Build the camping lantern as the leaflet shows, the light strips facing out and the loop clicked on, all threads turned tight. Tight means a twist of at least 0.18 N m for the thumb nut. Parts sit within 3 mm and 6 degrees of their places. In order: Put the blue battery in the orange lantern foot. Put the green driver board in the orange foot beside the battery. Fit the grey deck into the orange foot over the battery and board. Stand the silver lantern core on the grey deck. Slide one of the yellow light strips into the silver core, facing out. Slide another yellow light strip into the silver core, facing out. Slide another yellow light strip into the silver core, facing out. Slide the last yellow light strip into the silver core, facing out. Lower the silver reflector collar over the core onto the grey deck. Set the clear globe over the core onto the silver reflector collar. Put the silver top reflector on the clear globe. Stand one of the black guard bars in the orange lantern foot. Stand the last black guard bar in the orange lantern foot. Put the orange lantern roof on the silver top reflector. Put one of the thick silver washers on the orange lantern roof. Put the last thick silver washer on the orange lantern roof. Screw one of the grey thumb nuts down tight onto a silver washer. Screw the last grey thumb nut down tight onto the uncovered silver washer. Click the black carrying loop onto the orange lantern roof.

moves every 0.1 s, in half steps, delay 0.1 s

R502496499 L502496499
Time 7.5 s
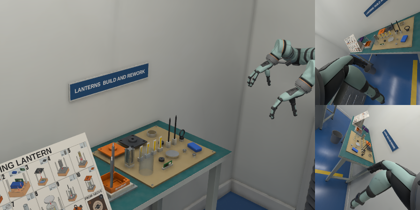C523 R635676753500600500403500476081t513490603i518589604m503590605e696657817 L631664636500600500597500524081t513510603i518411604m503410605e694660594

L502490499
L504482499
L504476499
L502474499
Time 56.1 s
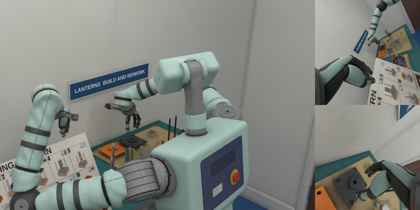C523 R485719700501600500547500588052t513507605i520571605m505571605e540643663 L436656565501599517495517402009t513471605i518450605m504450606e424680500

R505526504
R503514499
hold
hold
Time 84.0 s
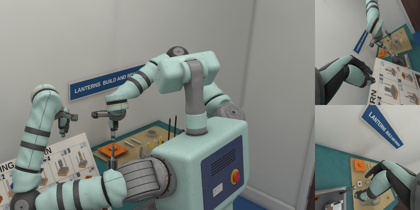C523 R471689631500600501510499600026t513508605i513557606m505537562e527616643 L436656565501598517495517402009t513471605i518450605m504450606e424680500

R528504547502572501500t500511500
R528508547502572501500t500511500
R530512546500572500500t500502499i501496499
R533514545500572500500t500507498i501490497m500500499e504534526
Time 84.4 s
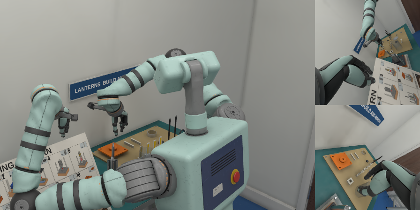C523 R476691642500600501561499579011t513521605i513554606m505537562e527620645 L436656565501598517495517402009t513471605i518450605m504450606e424680500

R535516546500572500500t500504500i499500500m500500501
R536520544500572500500t500506499i500497499m500500499
R536522542500572500500t501511497i502492497m500500498
R537524540500572500500t500499501i500503501m500500501
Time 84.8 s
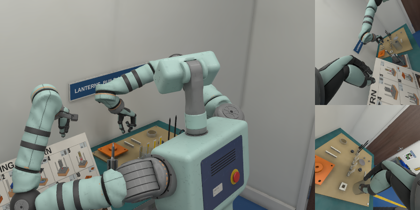C523 R483695650500600500591499541005t513525604i513550605m505537562e529625651 L436656565501598517495517402009t513471605i518450605m504450606e424680500

R536526537500572500500t499497502m500500501
R537528536500572500500t499495502i498508502
R534530532501572503500
R533532530501570503500
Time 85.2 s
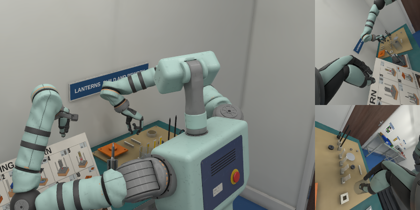C523 R491702660500600500598500479006t513525605i513552605m505537562e537637661 L436656565501598517495517402009t513471605i518450605m504450606e424680500

R527532523500568500500
R520532515500560500500
R512528507500538500500
R506524501500518500500
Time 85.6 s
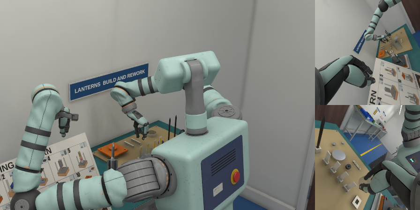C523 R496709664500600500579500439007t513525605i513552605m505537562e543644665 L436656565501599517495517402009t513471605i518450605m504450606e424680500

R503518499
R502510496
R501502498
R503498499
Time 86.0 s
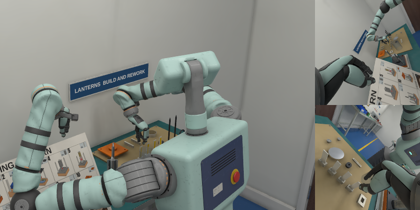C523 R496714665500600500574500433007t513525605i513552605m505537562e545648666 L436656565501599517495517402009t513471605i518450605m504450606e424680500

hold
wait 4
R502498496
hold
hold
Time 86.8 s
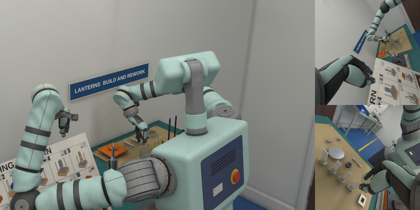C523 R496714664500600500574500433007t513525605i513552605m505537562e544648666 L436656565501599517495517402009t513471605i518450605m504450606e424680500

hold
R501508498499502502500
R501520498
R503520499
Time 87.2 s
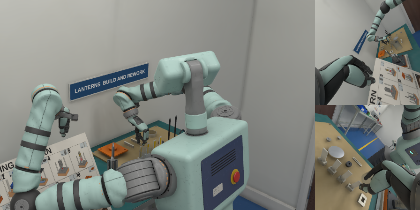C523 R496716664500600500574500432007t513525605i513552605m505537562e544650666 L436656565501599517495517402009t513471605i518450605m504450606e424680500

R503516499
R503510499
R503506499
hold
